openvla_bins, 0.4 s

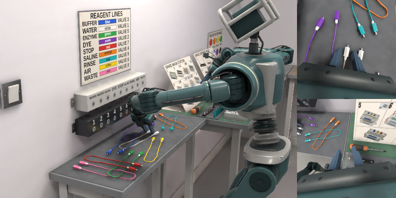R 301 -87 2132, -58 76 28, 12 -26 96, 30. L 2 154 1892, 29 69 66, 83 16 -54, 30. Base. Camera 1516, 1 -96 -26

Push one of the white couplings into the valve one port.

128 128 128 128 128 128 71 128 128 128 128 128 128 1 128 128 128
